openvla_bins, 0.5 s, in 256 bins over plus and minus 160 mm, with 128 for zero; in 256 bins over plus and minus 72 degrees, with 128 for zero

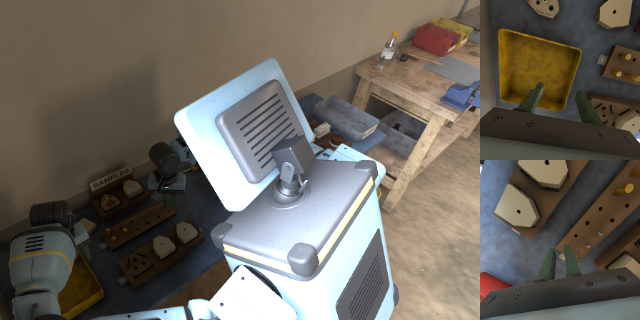R -234 145 1127, -7 73 68, -100 -1 -9, 17. L -455 283 933, -7 73 68, 74 -42 53, 62. Base. Camera 973, 7 -73 -68

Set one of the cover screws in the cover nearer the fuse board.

101 118 168 125 153 152 39 128 128 128 128 128 128 144 128 128 128
